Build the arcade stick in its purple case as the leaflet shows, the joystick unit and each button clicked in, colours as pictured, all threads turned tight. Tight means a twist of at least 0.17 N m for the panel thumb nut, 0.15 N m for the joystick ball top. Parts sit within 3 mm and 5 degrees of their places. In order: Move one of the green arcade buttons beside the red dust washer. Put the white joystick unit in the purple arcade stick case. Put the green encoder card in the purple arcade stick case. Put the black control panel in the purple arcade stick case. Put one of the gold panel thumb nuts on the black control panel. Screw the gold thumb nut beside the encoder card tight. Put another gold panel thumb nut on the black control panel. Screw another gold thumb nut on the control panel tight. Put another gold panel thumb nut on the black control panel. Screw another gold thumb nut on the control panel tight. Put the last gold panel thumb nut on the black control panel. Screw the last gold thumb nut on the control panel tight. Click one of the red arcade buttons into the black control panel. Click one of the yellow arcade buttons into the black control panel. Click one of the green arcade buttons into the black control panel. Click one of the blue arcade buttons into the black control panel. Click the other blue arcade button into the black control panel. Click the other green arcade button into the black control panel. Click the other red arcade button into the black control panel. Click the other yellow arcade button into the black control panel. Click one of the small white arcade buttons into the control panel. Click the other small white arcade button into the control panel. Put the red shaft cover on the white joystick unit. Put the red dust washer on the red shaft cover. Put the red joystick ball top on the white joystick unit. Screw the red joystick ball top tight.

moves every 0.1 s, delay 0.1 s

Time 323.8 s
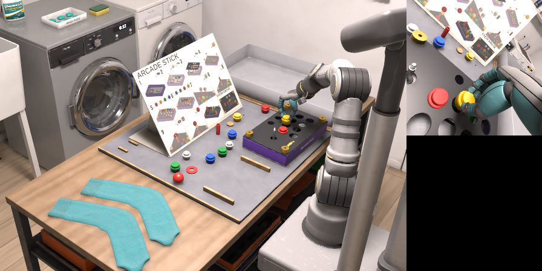C534 R575732629499600502431498573018t513524604i517555605m504554605e596654540

R501511500
R500513500
R500515500
R500516501
R500516501t502513497i500490497
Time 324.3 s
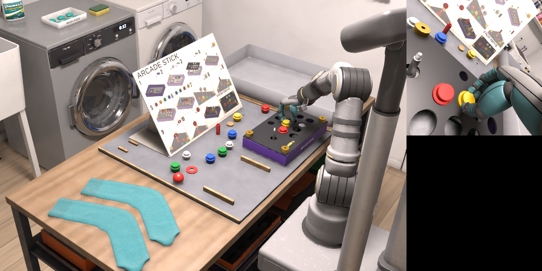C534 R575737629498600504431496573018t513524604i517555605m504554605e597655541

R500516500t501514496i500492497m500496499
R500515500
R499506501
R499497501
R499495501
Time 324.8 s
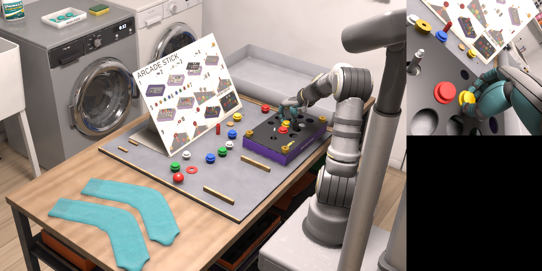C534 R575737629498600504431496572018t513524604i518555605m504554605e597655541

hold
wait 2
Rt500507498i500496499m500498499
Rt500501500i500501500m500501500
Rt500499500
Rt500499500i500502500m500502500
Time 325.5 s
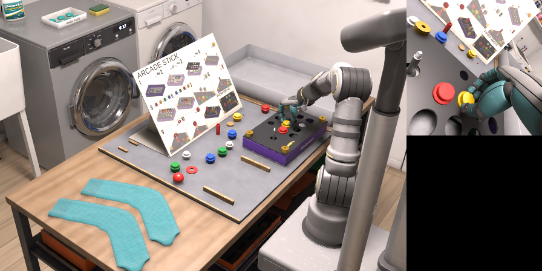C534 R575736629498600504431496573020t513522605i518556605m504555605e597655541

Rt500498500i500503500m500503500
Rt500498500i500503500m500503500
Rt500497500i500503500m500504500
Rt500497500i500501500m500504500
Ri500501500
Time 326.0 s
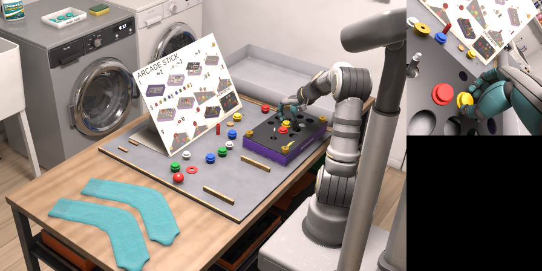C534 R575736629498600504431496572027t513520605i518559605m504559605e597655541

Ri500501500
Rt500499500
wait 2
R494488498
R487478494500501500500t500497500i500503500m500503500
R471477486i500504500
